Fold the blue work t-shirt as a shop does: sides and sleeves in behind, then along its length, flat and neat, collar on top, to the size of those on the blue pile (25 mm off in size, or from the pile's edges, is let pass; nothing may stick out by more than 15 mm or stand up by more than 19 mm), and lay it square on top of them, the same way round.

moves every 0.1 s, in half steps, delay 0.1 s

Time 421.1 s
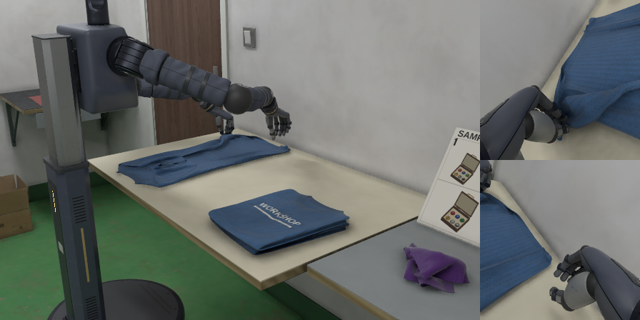C519 R533647753507599512549486586018t515530624i521563625m504563625r487564622l473565609e497589650 L481670833505600500400505496000t515463626i521449626m504449625r487453622l472451610e381606811

L504484501
L506482500
L506482498
L504482499
L504482501
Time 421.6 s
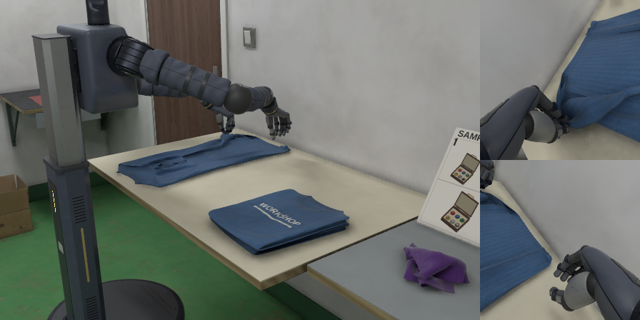C519 R533647753507599512549486586018t515530624i521563625m504563625r487564622l473565609e497588650 L483666833505600500400505496000t515463626i521449626m504449626r487453622l472451610e381605812

L504482501
L504482499
L504484499
L504490499
hold
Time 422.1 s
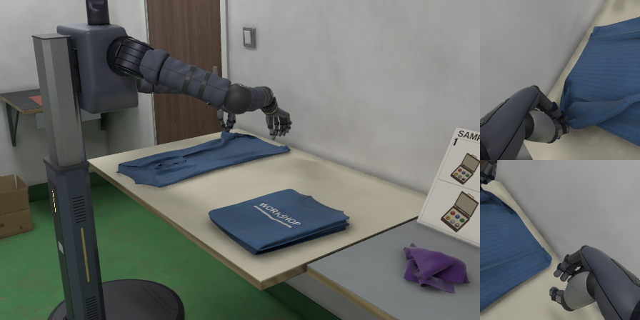C519 R533647753507599512549486586018t515530624i521563625m504563625r487564622l473565609e497588650 L484661833505600500400505496000t515463626i521449626m504449626r487453622l472451610e381603813

L500498500
hold
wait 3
L506488500502504499500
L511474501504506499500
L513468501504508499500
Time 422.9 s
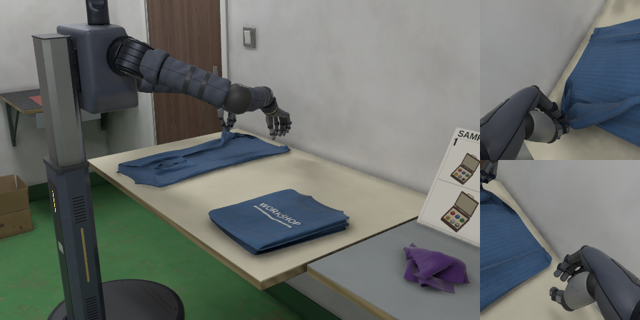C519 R533647753507599512549486586018t515530624i521563625m504563625r487564622l473565609e497588650 L485659833506600501400506498000t515463626i521449626m504449626r487453622l472451610e382602814

L513470501502508499500
L516470500502508499500
L516474498504508499500
L515476496504508499500
L515478494502508499500
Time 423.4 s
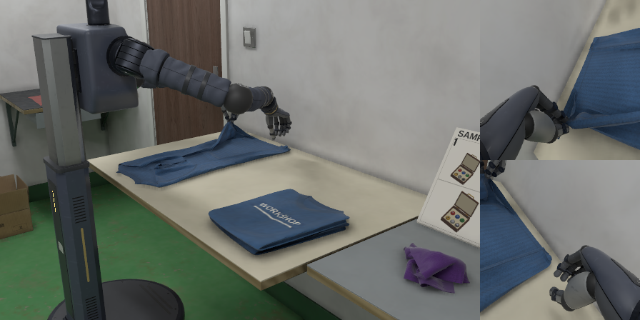C519 R533647753507599512549486586018t515530624i521563625m504563625r487564622l473565609e497589650 L489651833506600504400506505000t515463626i521449626m504449626r487453622l472451610e386599814

L515480494502508499500
L517480493504508499500
L517484493503508497500
L516486491505510496500
L517484487505512496500
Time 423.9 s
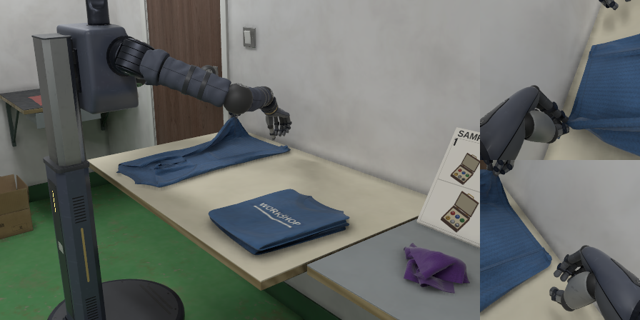C519 R533647753507599512549486586018t515530624i521563625m504563625r487564622l473565609e497589650 L493646831508599506401507514000t515463626i521449626m504449626r487453622l472451610e390597813

L521486484505512496500
L521488484505512495500
L521488484505512495500
L522488482505510496500
L521490480505510496500
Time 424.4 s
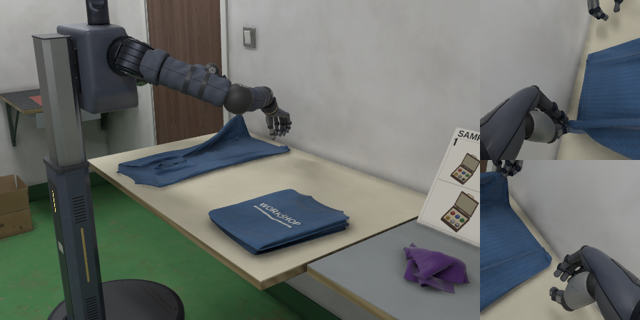C519 R533647753507599512549486586018t515530624i521563625m504563625r487564622l473565609e497589650 L499642827513599510404510525000t515463626i521449626m504449626r487453622l472451610e394595811

L520494482505512496500
L520496482505512495500
L520500482505510496500
L518502483504510499500
L518504483504510499500
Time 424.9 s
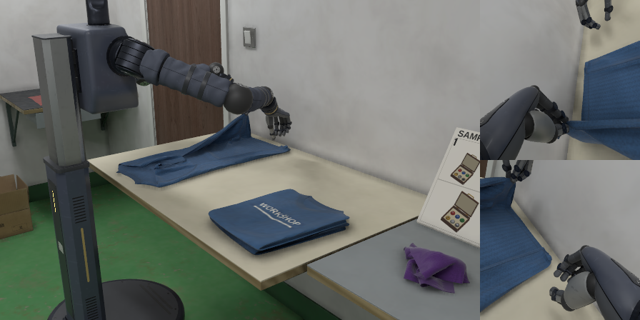C519 R533647753507599512549486586018t515530624i521563625m504563625r487564622l473565609e497589650 L505641822517598513407512536000t515463626i521449626m504449626r487453622l472451610e399595808

L520506482503508497500
L520508482503508497500
L518510483506510498500
L518512483506510498500
L518514483504510499500
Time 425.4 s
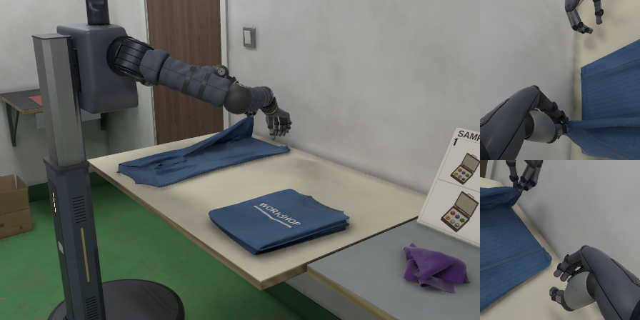C519 R533647753507599512549486586018t515530624i521563625m504563625r487564622l473565609e497589650 L510644817520597515411511545000t515463626i521449626m504449626r487453622l472451610e405595804

L518516481504510499500
L519518480503508497500
L518522483505508496500
L518524481506510498500
L518526481504510499500
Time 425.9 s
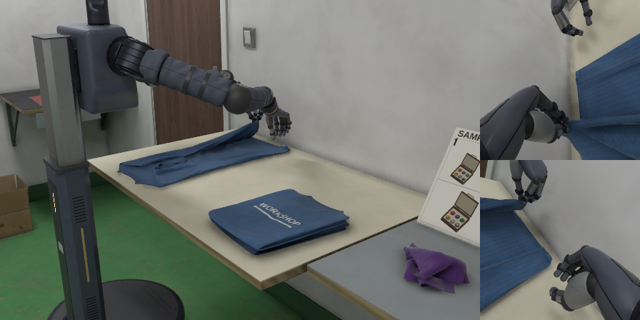C519 R533647753507599512549486586018t515530624i521563625m504563625r487564622l473565609e497589650 L516649812524596517416511553000t515463626i521449626m504449626r487453622l472451610e411595798

L516526483504508499500
L509516489
hold
hold
hold
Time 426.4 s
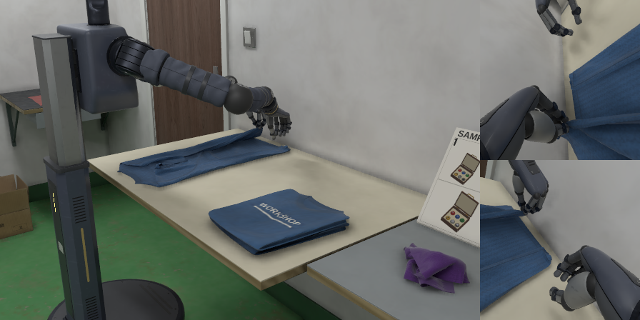C519 R533647753507599512549486586018t515530624i521563625m504563625r487564622l473565609e497589650 L519653809525595518418510557000t515463626i521449626m504449626r487453622l472451610e415594793

L500500500
hold
hold
hold
hold
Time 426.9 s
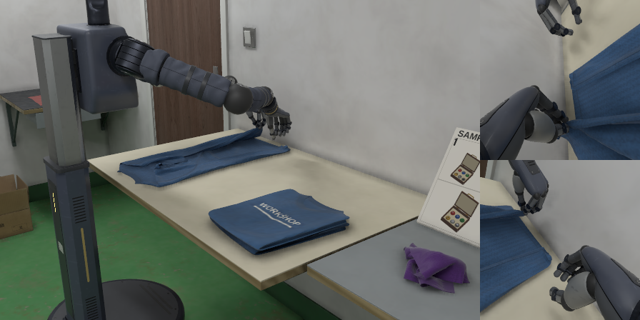C519 R533647753507599512549486586018t515530624i521563625m504563625r487564622l473565609e497589650 L519653809525595518418510557000t515463626i521449626m504449626r487453622l472451610e415594793

hold
L500500500500502500500
hold
hold
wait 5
L502500493501498498500
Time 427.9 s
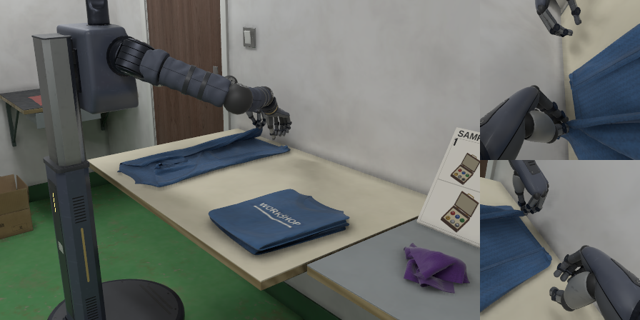C519 R533647753507599512549486586018t515530624i521563625m504563625r487564622l473565609e497589650 L519653809525595518419510558000t515463626i521449626m504449626r487453622l472451610e416593793

L506502484501498496500
L505504482501498496500
L507504481501496496500
L508504483503496495500
L505504482503498495500
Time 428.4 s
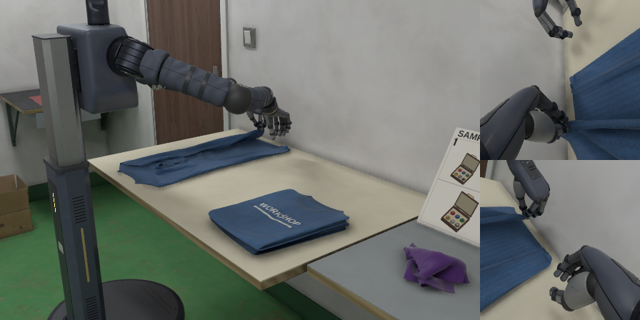C519 R533647753507599512549486586018t515530624i521563625m504563625r487564622l473565609e497589650 L521654805528594521418513555000t515463626i521449626m504449626r487453622l472451610e413597793

L506506484501498496500
L506506486501498496500
L506506486500498494500e498504501
L506508486501498496500e496502499
L506508490503498495500
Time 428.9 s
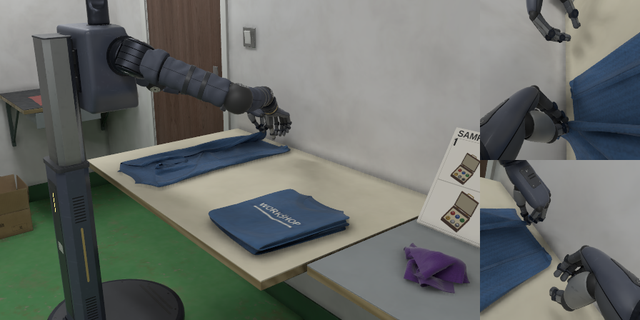C519 R533647753507599512549486586018t515530624i521563625m504563625r487564622l473565609e497588650 L523656801532592522417516554000t515463626i521449626m504449626r487453622l472451610e413599792

L505508488503498495500
L506508490501498496500
L508508490501498496500
L506510490501498498500
L506512492501498498500
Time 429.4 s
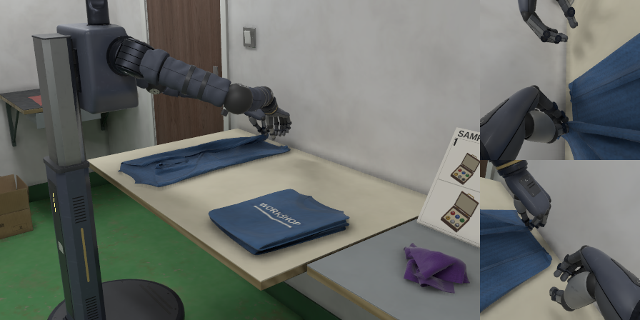C519 R533647753507599512549486586018t515530624i521563625m504563625r487564622l473565609e497588650 L525658798535591524417518553000t515463626i521449626m504449626r487453622l472451610e413601790

L504514493503498495500
L504514491
L504514493501500498500
L506514492501498496500
L505518495503498495500
